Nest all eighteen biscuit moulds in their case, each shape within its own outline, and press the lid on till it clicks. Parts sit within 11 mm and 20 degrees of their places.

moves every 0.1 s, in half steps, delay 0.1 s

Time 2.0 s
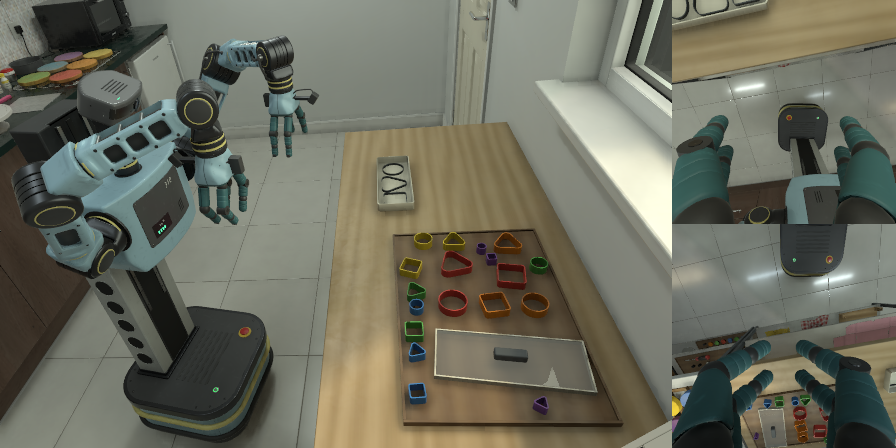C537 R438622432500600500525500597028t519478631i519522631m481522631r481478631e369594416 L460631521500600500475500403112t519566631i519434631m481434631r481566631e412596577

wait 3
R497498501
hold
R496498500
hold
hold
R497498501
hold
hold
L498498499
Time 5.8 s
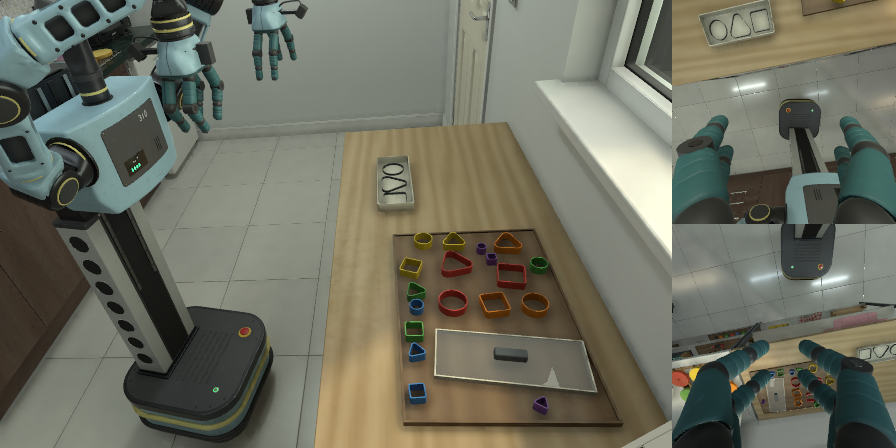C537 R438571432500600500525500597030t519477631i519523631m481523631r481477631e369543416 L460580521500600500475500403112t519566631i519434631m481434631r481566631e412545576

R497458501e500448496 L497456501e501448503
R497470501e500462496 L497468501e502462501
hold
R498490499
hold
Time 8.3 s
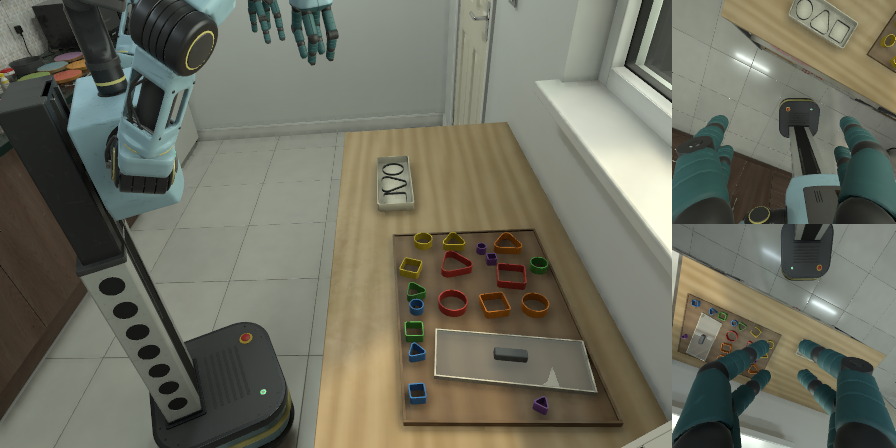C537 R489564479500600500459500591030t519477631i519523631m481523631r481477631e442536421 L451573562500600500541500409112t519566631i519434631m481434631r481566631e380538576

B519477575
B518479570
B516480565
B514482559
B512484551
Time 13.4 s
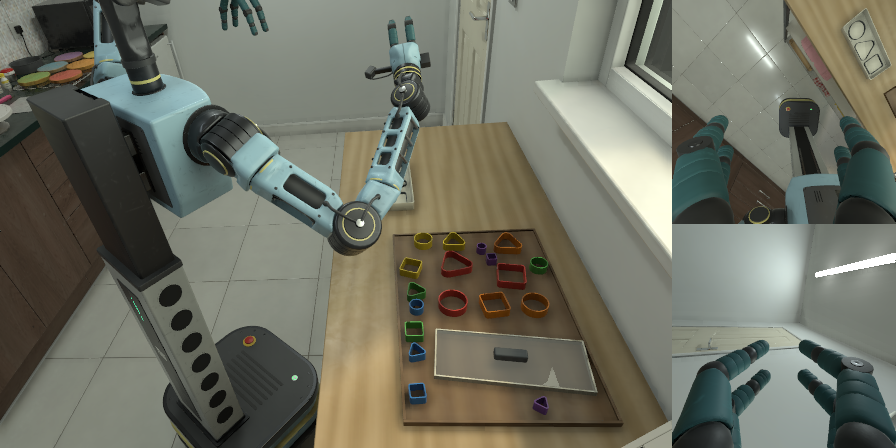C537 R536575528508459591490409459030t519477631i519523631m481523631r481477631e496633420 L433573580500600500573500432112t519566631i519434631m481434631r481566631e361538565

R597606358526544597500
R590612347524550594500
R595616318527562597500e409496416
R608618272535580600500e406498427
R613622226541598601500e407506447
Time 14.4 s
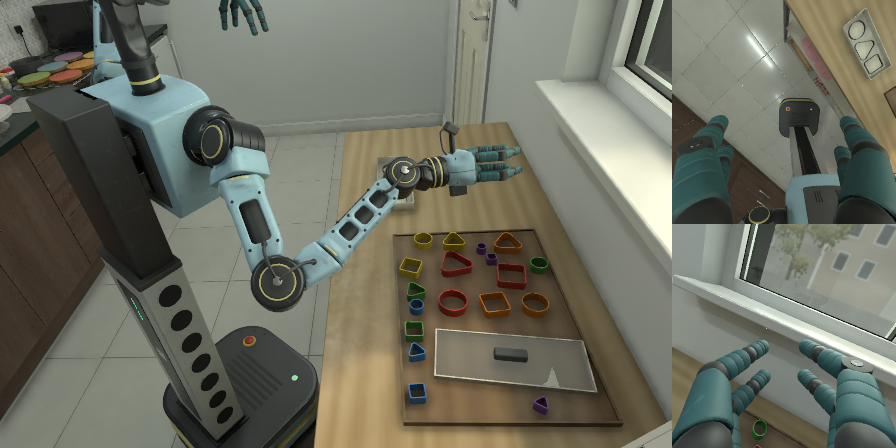C537 R577620443599507513515467407030t519477631i519523631m481523631r481477631e462638395 L433573580500600500573500432112t519566631i519434631m481434631r481566631e361538565

R424638299544580572500e451532521
R408630338543570565500e457528521
R401616371539560559500
R402602400535552553500
R410584425529542544500
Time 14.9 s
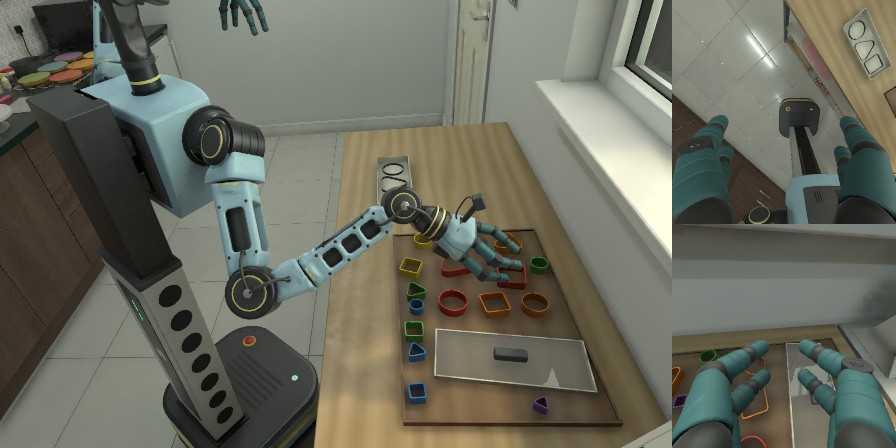C537 R562649401578557473471495405030t519477631i519523631m481523631r481477631e449645399 L433573580500600500573500432112t519566631i519434631m481434631r481566631e361538565

R422568447524532538500
R439550464518524529500
R457534478513516520500
R472518489508510512500
R485508494
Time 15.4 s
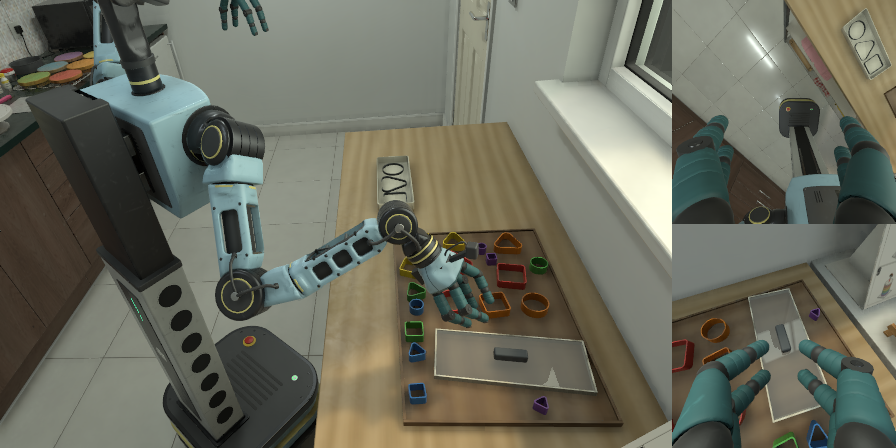C537 R550661392559574469455499411030t519477631i519523631m481523631r481477631e446647401 L433573580500600500573500432112t519566631i519434631m481434631r481566631e361538565

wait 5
R497498501
hold
hold
hold
R507498488500502500500
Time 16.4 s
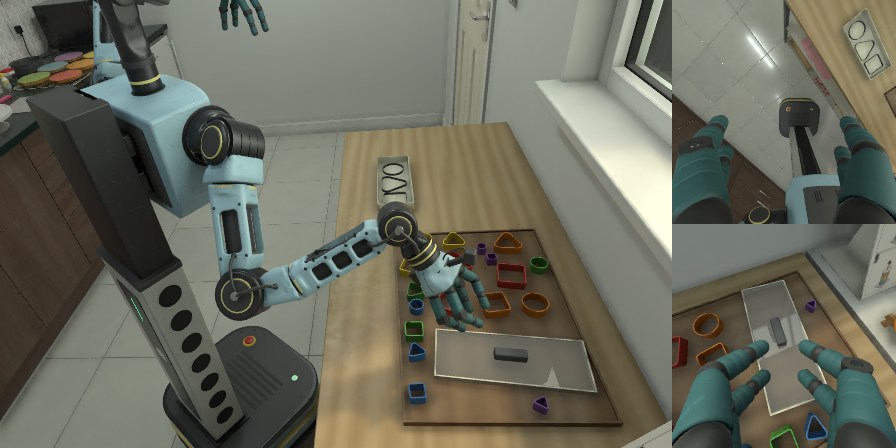C537 R548662392557577469453500412030t519477631i519523631m481523631r481477631e446647401 L433573580500600500573500432112t519566631i519434631m481434631r481566631e361538565

R519498473500504500500
R537498450500508500500
R555498429501510498500e555484488
R574498407501514498500e573474484
R587498391501518498500e590464485
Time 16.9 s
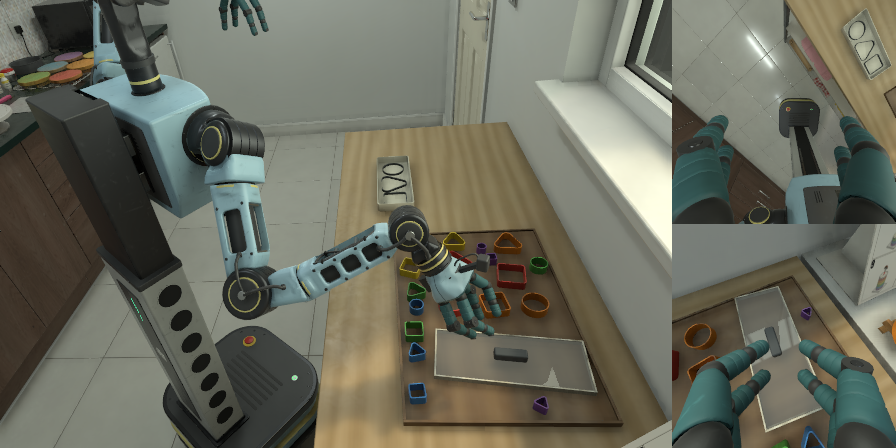C537 R555662384555577467449500414030t519477631i519523631m481523631r481477631e454645399 L433573580500600500573500432112t519566631i519434631m481434631r481566631e361538565

R592508386500520500500e595460489
R587522391499520497500e593458495
R571538410499516497500
R552548430
R531550456499506497500
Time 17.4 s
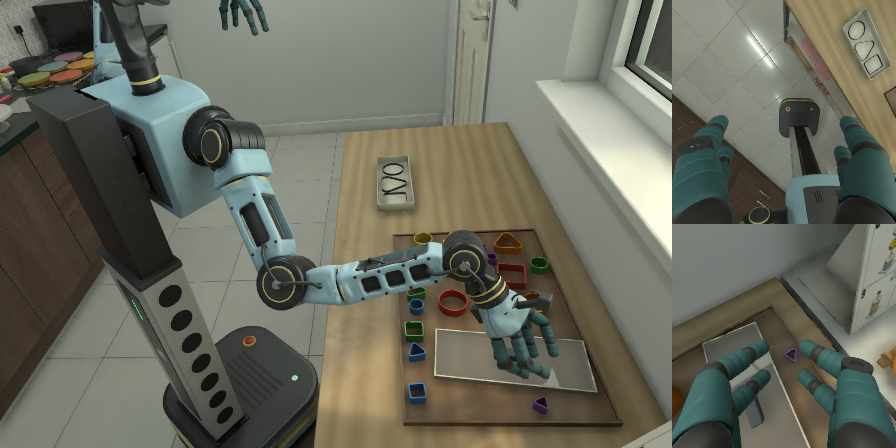C537 R571665365551577462440500420030t519477631i519523631m481523631r481477631e469639398 L434573580500600500573500432112t519566631i519434631m481434631r481566631e361538565

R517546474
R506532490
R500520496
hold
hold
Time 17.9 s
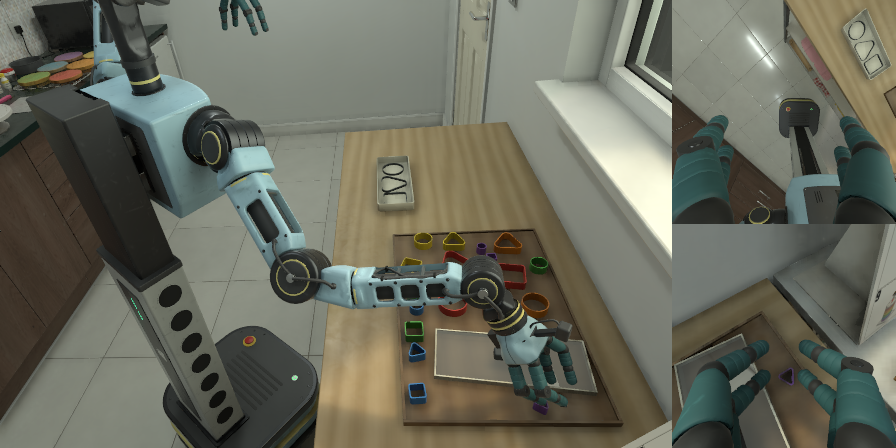C537 R575674359550577461438501422030t519477631i519523631m481523631r481477631e473637400 L433573580500600500573500432112t519566631i519434631m481434631r481566631e361538565

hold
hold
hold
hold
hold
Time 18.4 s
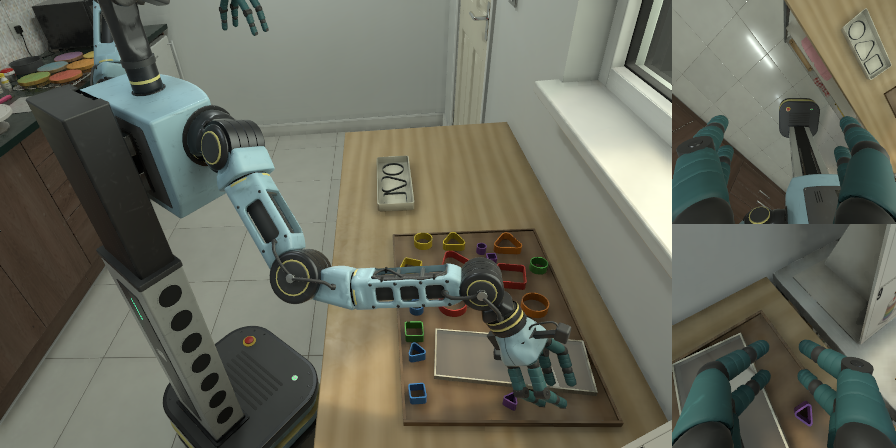C537 R575674359551577461438501422030t519477631i519523631m481523631r481477631e473637400 L433573580500600500573500432112t519566631i519434631m481434631r481566631e361538565

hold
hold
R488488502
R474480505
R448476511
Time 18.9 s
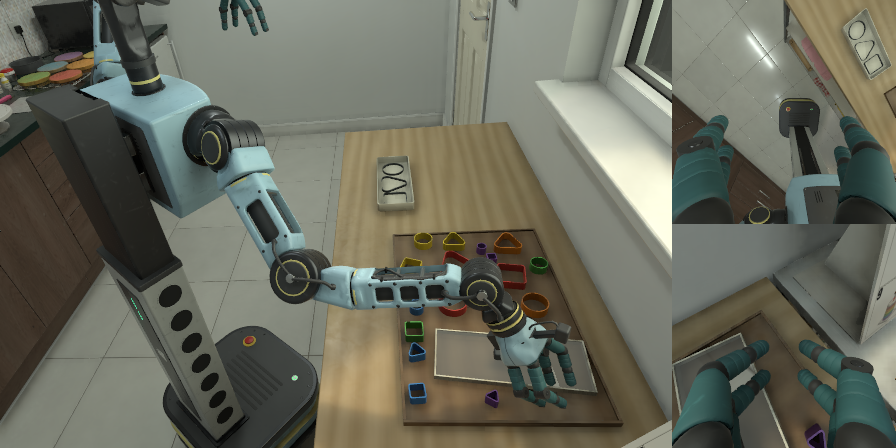C537 R575674360551577461438501422030t519477631i519523631m481523631r481477631e473638400 L433573580500600500573500432112t519566631i519434631m481434631r481566631e361538565

R425480515497500501500e428526490
R411490518e417530492
R411500518e417528497
R428510514500500500500
R449518509
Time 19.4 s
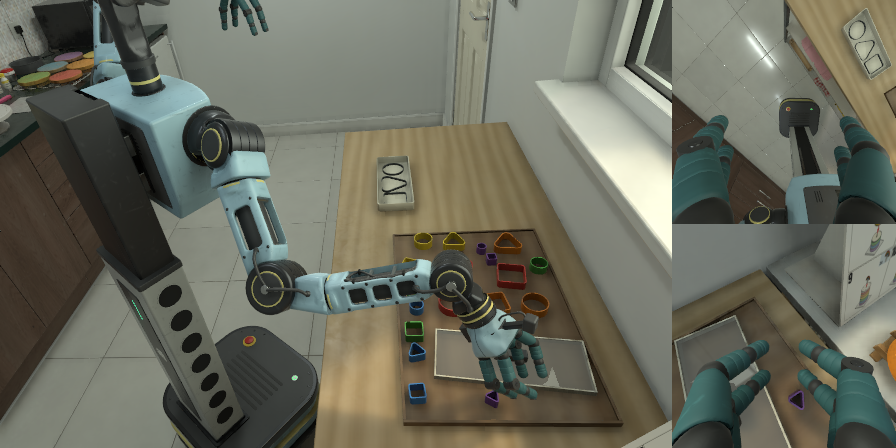C537 R561671363551576460438500421030t519477631i519523631m481523631r481477631e457643399 L433573580500600500573500432112t519566631i519434631m481434631r481566631e361538565

R472518506
R486512503
hold
hold
hold
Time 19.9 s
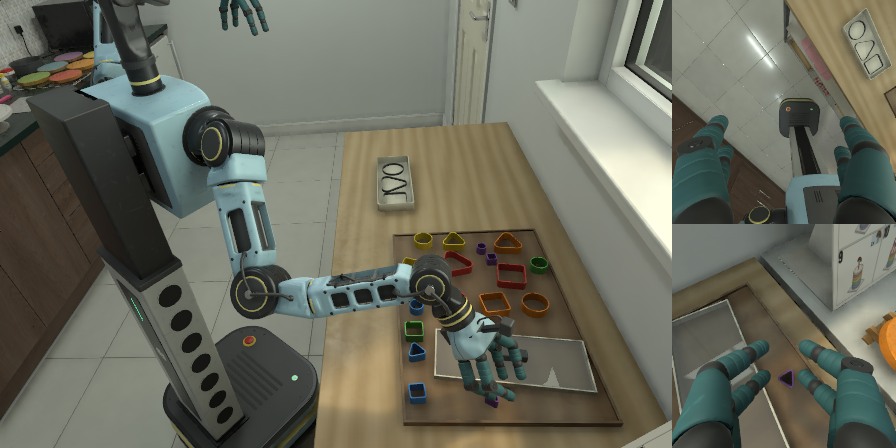C537 R556674364551576460438500421030t519477631i519523631m481523631r481477631e454645399 L433573580500600500573500432112t519566631i519434631m481434631r481566631e361538565

R494508500
R492518499
R492530499
R494534500t500503500i500496500m500496500r500504500
R496532500t500508498i500488497m500488497r500512497
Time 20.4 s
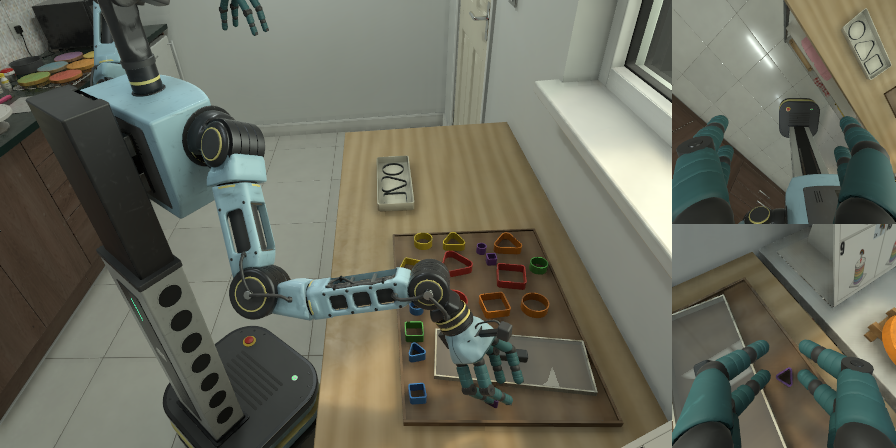C537 R556677363551576460438500421030t519477631i519523631m481523631r481477631e453646400 L433573580500600500573500432112t519566631i519434631m481434631r481566631e361538565

R496524498t500503500i500497500m500497500r500503500
R498514499t500510497i500485495m500485495r500515495
Rt500498501i500503501m500503501r500497501
Rm500504501r500496501
R498504499t500497501i500505502m500502501r500497501
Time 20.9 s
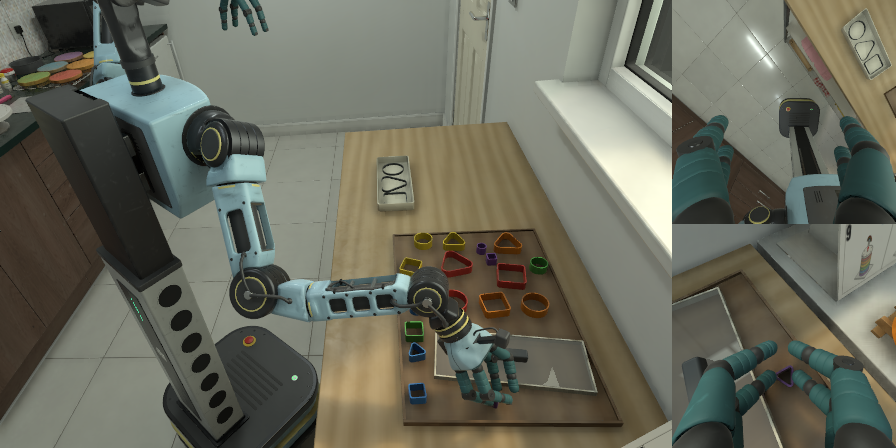C537 R555681363551576460438500421017t519483630i519515630m481518630r481482630e453647401 L433573580500600500573500432112t519566631i519434631m481434631r481566631e361538565

Rt500504499i500494499m500493498r500507498
Rt500513496i500481493m500481493r500519493
Rt500500501i500501501m500499501r500501501
Rt500502499i500495498m500491497r500509497
Rt500493503i500510504m500501501r500499501
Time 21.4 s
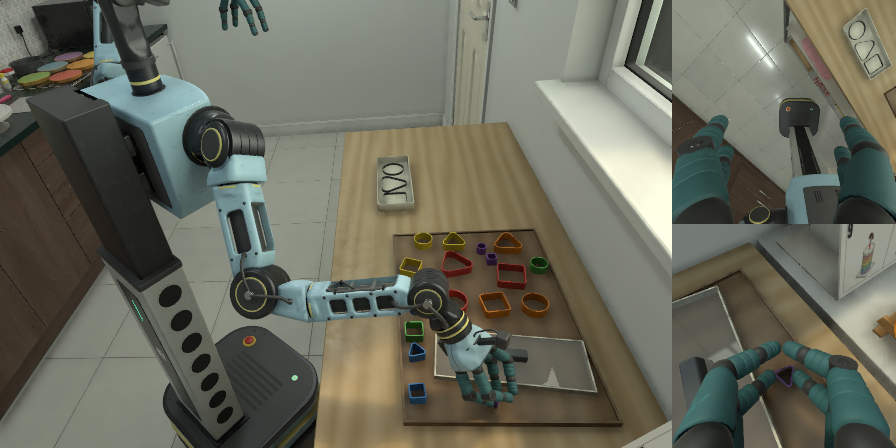C537 R555682363551576460438500421006t519487630i519510629m481516631r481483631e453647401 L433573580500600500573500432112t519566631i519434631m481434631r481566631e361538565

hold
hold
Rt500499500i500504501
R498488499
R498470499
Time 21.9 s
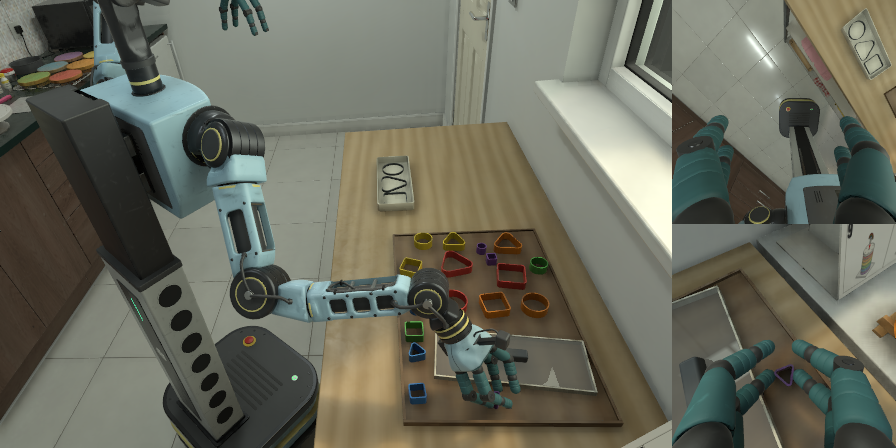C537 R555681363551577460438500421017t519483631i519517631m481518631r481482631e453647401 L433573580500600500573500432112t519566631i519434631m481434631r481566631e361538565

R495450513500498500500r500501500e498488488
R492432536500496500500e494490489
R487430575500490500500e485496494
R480446617500482500500m500499500e476508505
R475466652500476500500e470516516
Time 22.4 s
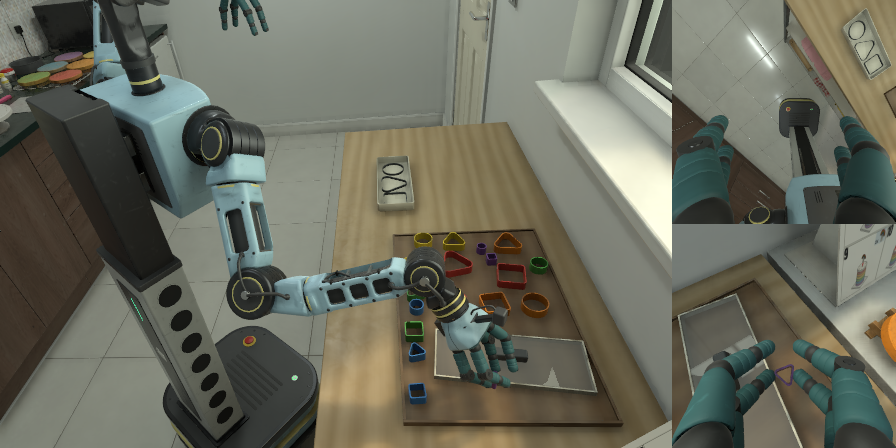C537 R554671372552576462442500419017t519483631i519517631m481518631r481482631e451646400 L433573580500600500573500432112t519566631i519434631m481434631r481566631e361538565

R473482673502472501500e469520522
R472492681502468501500e473520524
R472496685502464501500e480518522
R470498686502462501500r500502499e487516521
R472498687502460501500m500498499e497512518
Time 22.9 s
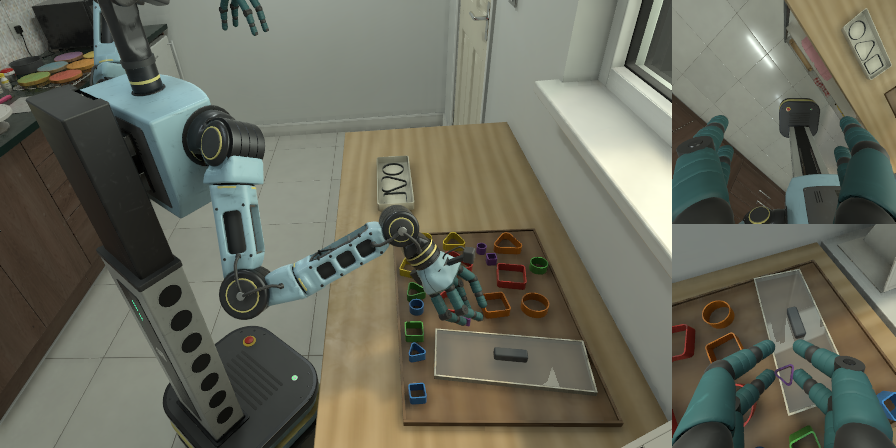C537 R549668407559576473460499408018t519483631i519517631m481518631r481483631e446649404 L433573580500600500573500432112t519566631i519434631m481434631r481566631e361538565

R470500686502458501500e506512517
R472500687502458501500e517512518
R470500686504456502500e526512521
R472498685504456502500e537514526
R471498684502454501500e546514530
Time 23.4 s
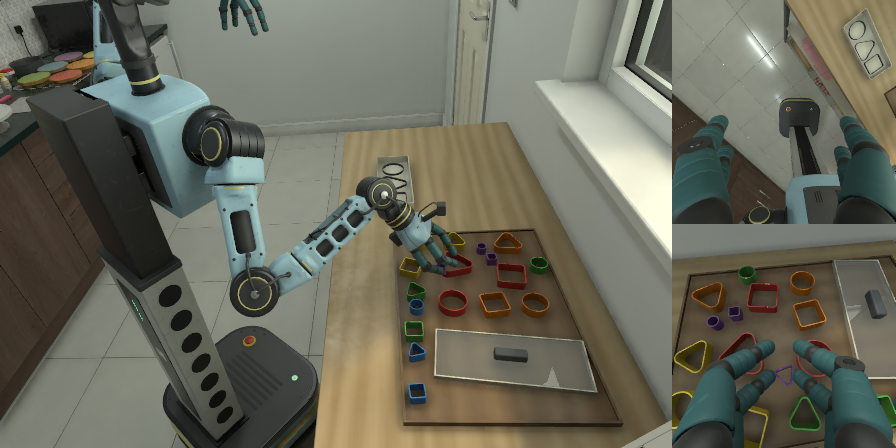C537 R544669443564577490486499401018t519483631i519517631m481517631r481483631e449652408 L433573580500600500573500432112t519566631i519434631m481434631r481566631e361538565

R471498684502454501500e556514538
R471498684502454501500e561514546
R471498684502454501500r500502500e565516557
R470498686503454499500e565516568
R470498686503456499500e565514580
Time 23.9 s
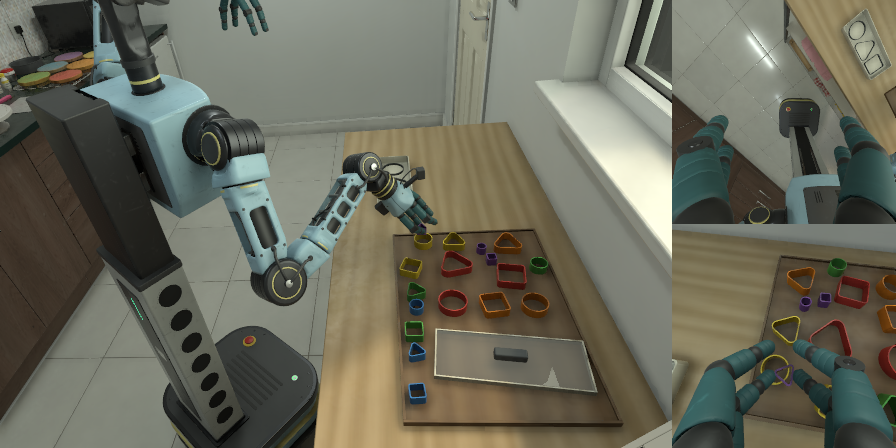C537 R539669479563577509515499401018t519483631i519517631m481517631r481483631e461655417 L433573580500600500573500432112t519566631i519434631m481434631r481566631e361538565

R470498686502456501500e560512591
R471496684502458501500e556508601
R470496686502458501500e551504609
R470496686503460499500e543498617
R471498684503462499500e534494619
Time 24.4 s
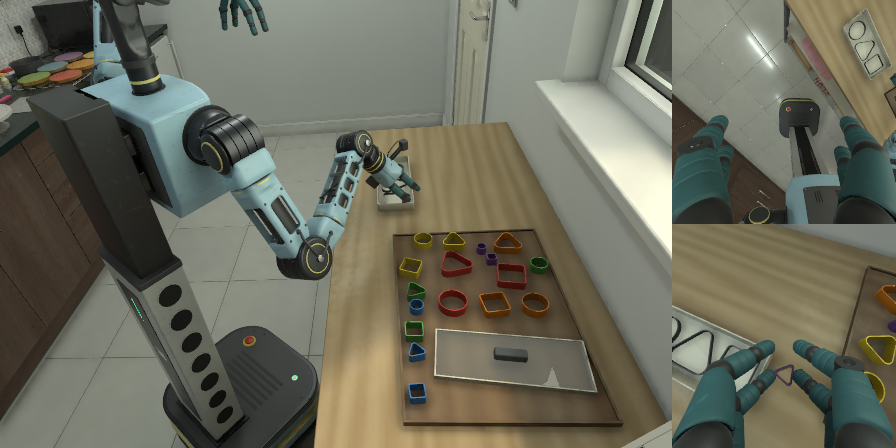C537 R534669512559577524539499408018t519483631i519517631m481517631r481483631e470656433 L433573580500600500573500432112t519566631i519434631m481434631r481566631e361538565

R471500678503466499500r500502499e527488619
R473506662503472499500e518484611
R475514641503476499500m500498500e511482595
R481524606503482499500
R485532569
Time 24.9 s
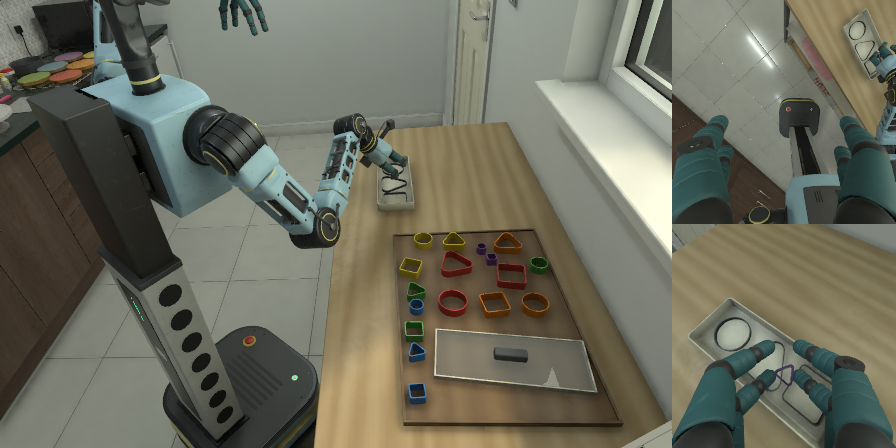C537 R528671546553577536556499417018t519483631i519517631m481517631r481483631e475654458 L433573581500600500573500432112t519566631i519434631m481434631r481566631e361538564

R491532537
R495524517502496501500
hold
hold
hold
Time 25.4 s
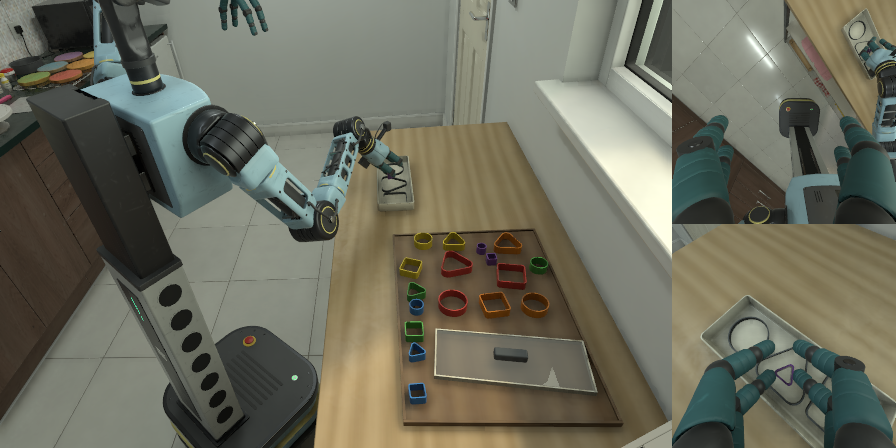C537 R527675551552577538559500419018t519483631i519517631m481517631r481483631e474654460 L433573580500600500573500432112t519566631i519434631m481434631r481566631e361538564

hold
Rm500497499
hold
hold
R502500496
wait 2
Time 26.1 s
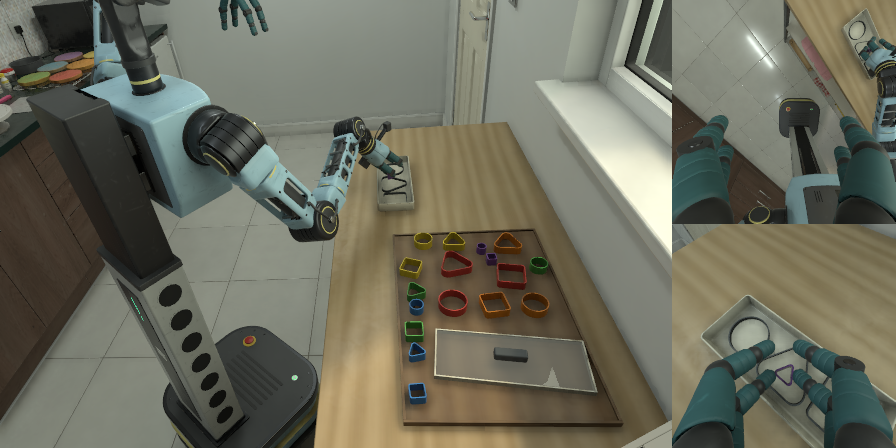C537 R528676551552577538559500419018t519483631i519517631m481517631r481483631e474654460 L433573580500600500573500432112t519566631i519434631m481434631r481566631e361538564

R499498497m500498499
hold
hold
R500498500
R504500502
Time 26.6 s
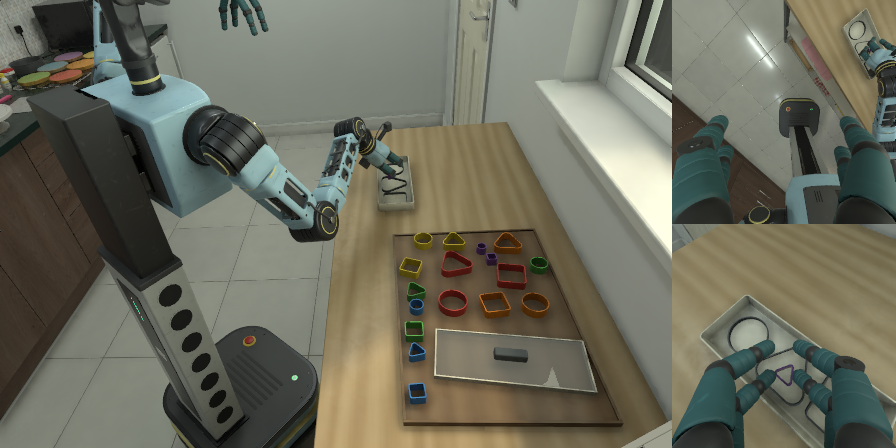C537 R528676550552577538559500419018t519483631i519517631m481517631r481483631e474654460 L433573580500600500573500432112t519566631i519434631m481434631r481566631e361538564

R504504502
R504508502
R502510501
R500508500
R501512498
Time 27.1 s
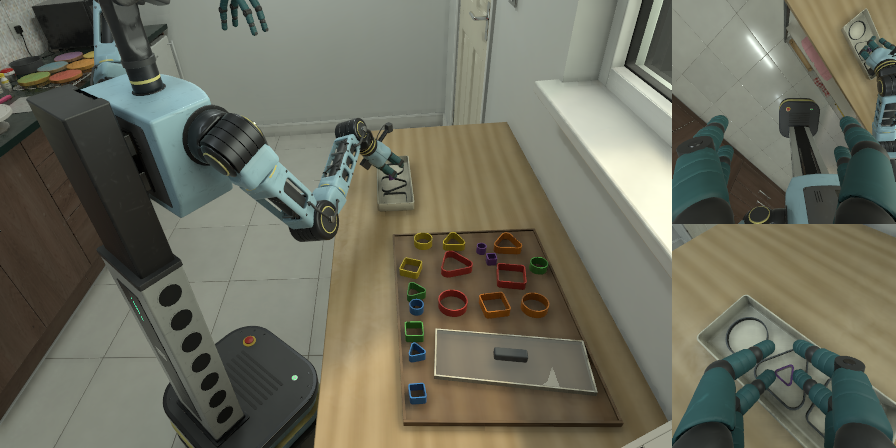C537 R528677551552577538559500419018t519483631i519517631m481517631r481483631e474654460 L433573580500600500573500432112t519566631i519434631m481434631r481566631e361538564

R499516497
R499522497
R498522499
R498520499
R498514499t500495500i500505500m500503499r500497500
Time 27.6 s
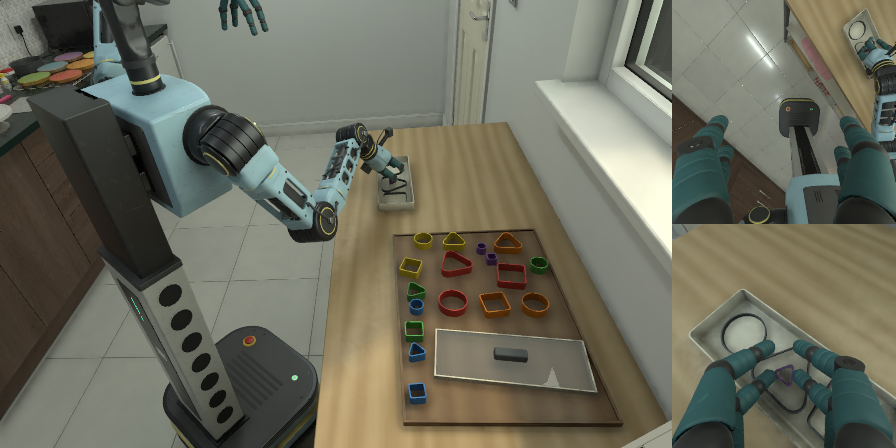C537 R529681551552577538559500419018t519483631i519517631m481517631r481483631e473654460 L433573580500600500573500432112t519566631i519434631m481434631r481566631e361538564

Rm500504499r500496500
R499504497m500505500r500496500
hold
Rm500502501
hold
hold
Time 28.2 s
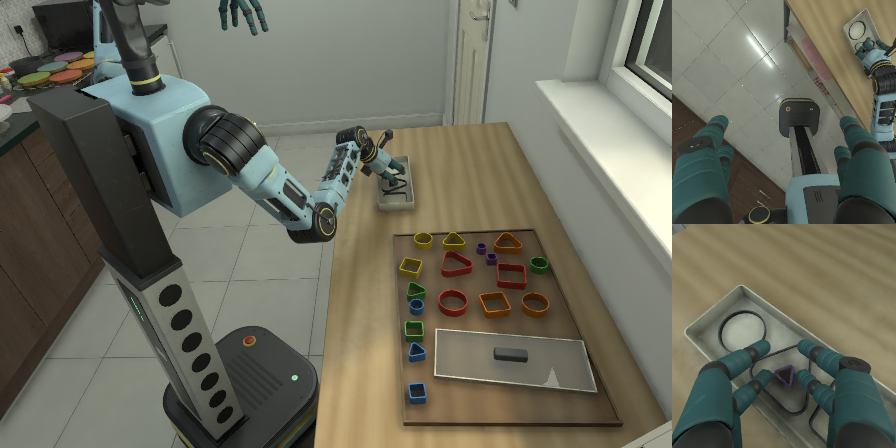C537 R529682551552577538559500419027t519478631i519522631m481522631r481479631e473654460 L433573580500600500573500432112t519566631i519434631m481434631r481566631e361538564

R498480499
R500462496
R506442479500504500500
R517436453500510500500e516496481
R529446412500518500500e514502454
R540462376500526500500t500495500i500504500m500504500r500495500e510506428
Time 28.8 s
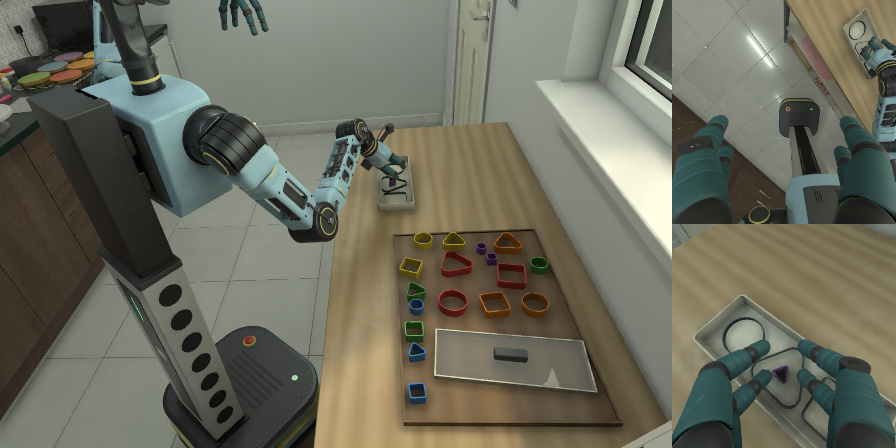C537 R530674547553577537557500418027t519478631i519522631m481522631r481478631e475654457 L433573581500600500573500432112t519566631i519434631m481434631r481566631e361538565

R546478348500532500500e499510411
R545490335500538500500i500504500e491510406
R542496327498542499500e483508404
R536498325498544499500e476506406
R531498323498546499500e470502410
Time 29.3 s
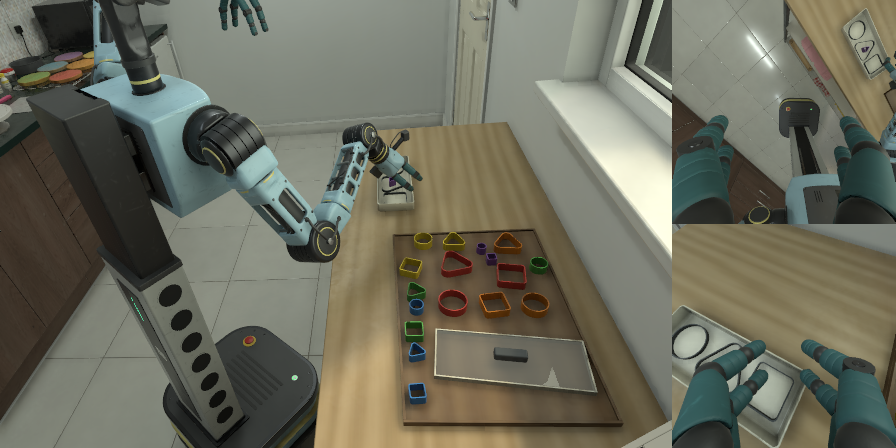C537 R538671521558577526540501408036t519474631i519526631m481526631r481474631e474656443 L433573580500600500573500432112t519566631i519434631m481434631r481566631e361538565

R525498322498550499500e464500414
R518498322498552499500e457498420
R512500321498552499500e452496427
R506500321496552498500e446496431
R499500321496554498500e443494438
